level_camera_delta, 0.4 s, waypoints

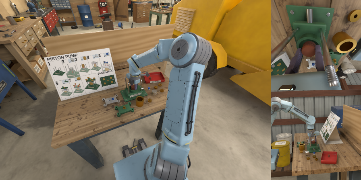R -1 497 549, 0 100 1, 62 0 -79, 37. Base. Camera 573, 0 69 73, 100 0 0

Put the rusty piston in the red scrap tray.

R500496500500500500489 B500500500
